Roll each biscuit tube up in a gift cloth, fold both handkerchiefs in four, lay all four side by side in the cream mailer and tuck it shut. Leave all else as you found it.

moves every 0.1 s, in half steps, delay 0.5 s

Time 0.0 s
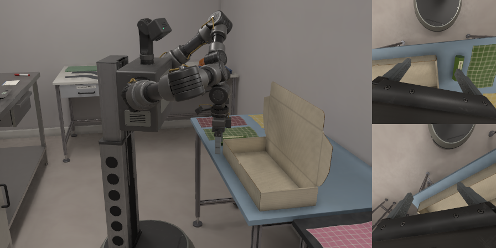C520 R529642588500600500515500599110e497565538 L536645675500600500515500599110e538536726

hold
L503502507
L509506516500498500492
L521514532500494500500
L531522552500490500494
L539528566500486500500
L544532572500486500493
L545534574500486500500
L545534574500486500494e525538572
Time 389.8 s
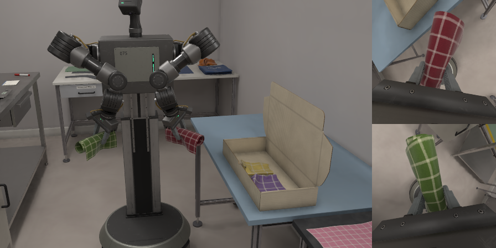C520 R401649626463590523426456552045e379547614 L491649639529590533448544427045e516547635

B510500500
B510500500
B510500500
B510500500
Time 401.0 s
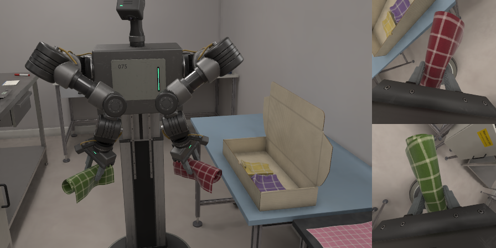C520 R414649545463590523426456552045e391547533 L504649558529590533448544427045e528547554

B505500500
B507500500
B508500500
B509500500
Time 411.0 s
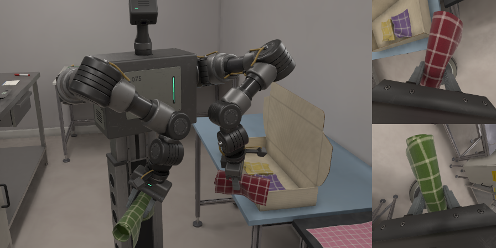C520 R461649487457590508413456522045e446547469 L541649531516590541477544413045e565547537

B500500513
B500500512
B500500509
B500500507
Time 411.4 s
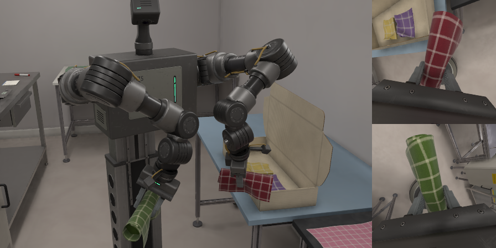C520 R466649488457590506412456518045e451547468 L544649535514590542481544412045e568547541

hold
B500500502
B500500502
B500500504
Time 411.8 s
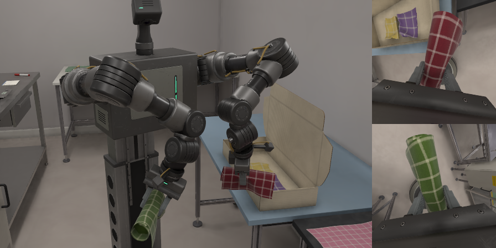C520 R471649488457590505411456515045e456547469 L546649539512590542484544411045e570547546

B500500506
B500500509
B500500512
B500500513
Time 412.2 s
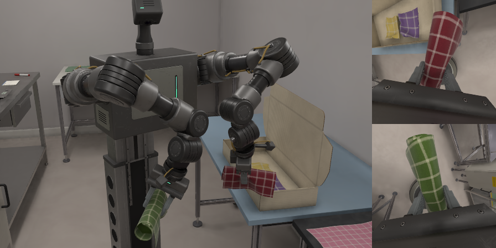C520 R472649489456590504411456514045e458547469 L547649540511590542486544411045e571547547

B500500514
B500500516
B500500517
B500500516
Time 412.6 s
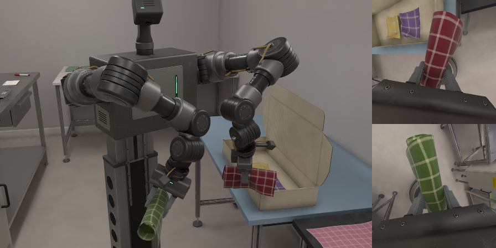C520 R474649489456590503411456512045e460547469 L548649542511590543487544411045e571547550

B500500516
B500500516
B500500515
B500500513
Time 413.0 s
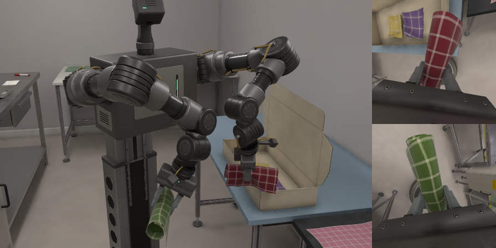C520 R480649490456590501410456508045e467547469 L551649547509590543492544410045e574547556

B500500511
B500500509
B500500506
B500500503
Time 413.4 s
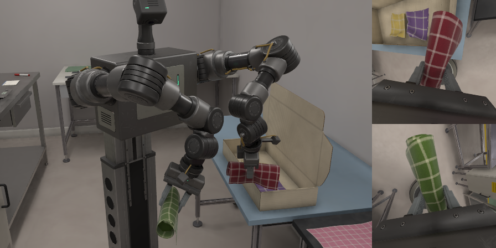C520 R485649492456590499410456503045e474547470 L553649552506590543496544410045e576547562

B500500502
B500500502
B500500504
B500500507
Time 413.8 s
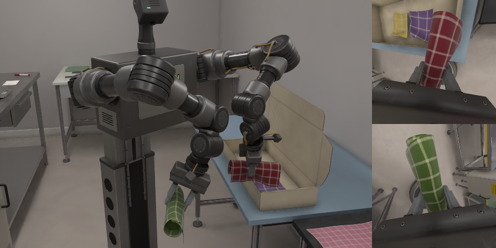C520 R488649493456590498410456501045e477547471 L555649555505590544499544410045e577547565

B500500509
B500500511
B500500513
B500500515
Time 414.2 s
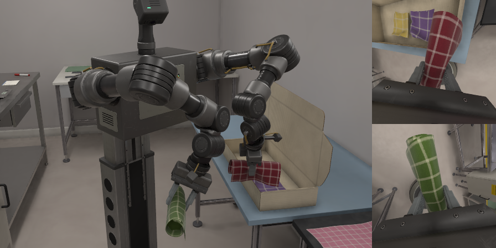C520 R489649493456590497410456500045e478547471 L555649556505590544500544410045e577547566

B500500516
B500500517
B500500517
B500500516
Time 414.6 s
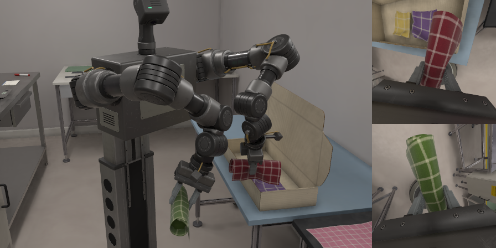C520 R492649494456590496410456497045e481547472 L556649558504590544502544410045e578547570

B500500515
B500500514
B500500513
B500500511
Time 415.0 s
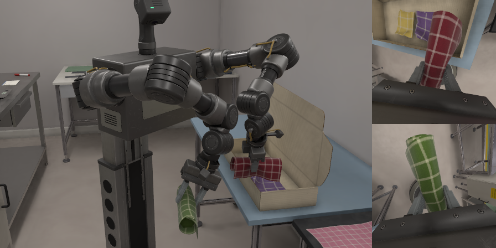C520 R497649496457590494410456493045e487547473 L558649563502590544506544410045e579547576

B500500509
B500500506
B500500503
B500500502
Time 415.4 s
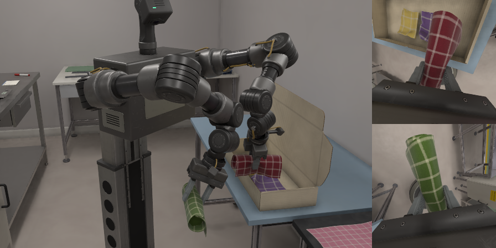C520 R502649498457590492411456489045e493547475 L559649569499590544511544411045e580547582

B500500502
B500500504
B500500507
B500500510
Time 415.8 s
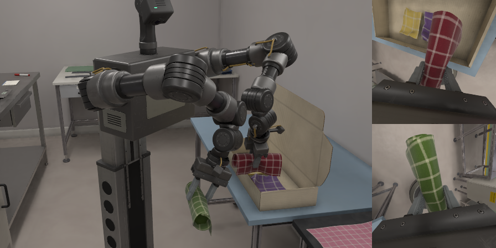C520 R504649500457590491411456486045e496547476 L560649572498590544513544411045e580547585

B500500512
B500500514
B500500515
B500500515
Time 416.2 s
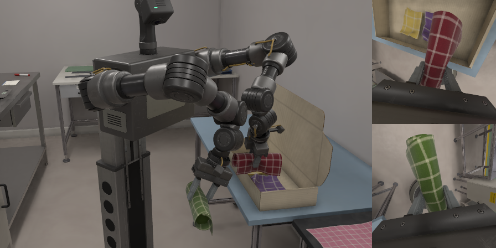C520 R505649500457590491411456486045e497547476 L560649572498590544514544411045e580547586

B500500516
B500500517
B500500516
B500500515
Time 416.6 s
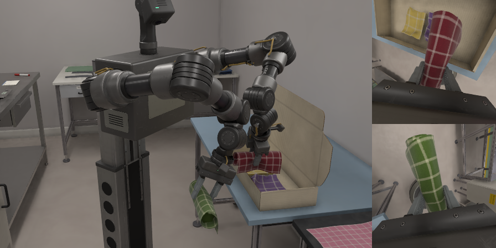C520 R509649502458590489412456482045e502547478 L561649576496590544517544412045e581547591

B500500514
B500500513
B500500511
B500500508
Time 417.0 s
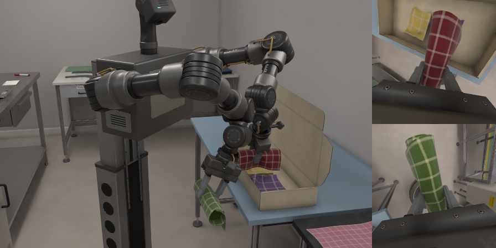C520 R513649505458590487413456478045e507547481 L562649582494590543521544413045e581547597

B500500506
hold
B500500501
B500500502
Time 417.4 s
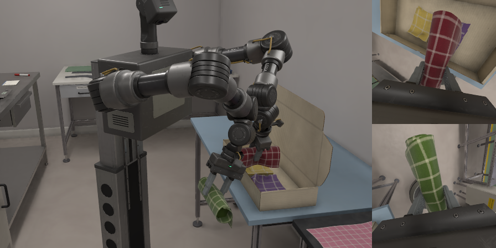C520 R518649508459590485414456474045e513547484 L563649587492590543525544414045e581547604

B500500505
B500500508
B500500510
B500500512
